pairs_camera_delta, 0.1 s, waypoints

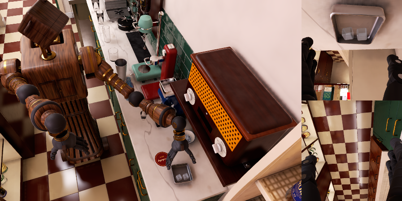R -361 232 1025, -4 63 77, 95 -22 23, 126, tips 0 -75 145, 23 74 147, 0 74 147, -23 74 147. L 167 345 1266, 8 96 26, 99 -11 11, 126, tips 0 76 145, 23 -74 146, 0 -74 147, -23 -74 147. Camera 1297, 4 -63 -77

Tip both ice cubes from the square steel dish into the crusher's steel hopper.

R: position x=+0 y=+0 z=+0 | L: position x=+9 y=+0 z=+0 rotation rx=-2.2 ry=-1.9 rz=-0.5 thumb thumb_x=+0 thumb_y=+0 thumb_z=+0 index index_x=+0 index_y=+0 index_z=+0 middle middle_x=+0 middle_y=-1 middle_z=+0 ring ring_x=+0 ring_y=+0 ring_z=+0
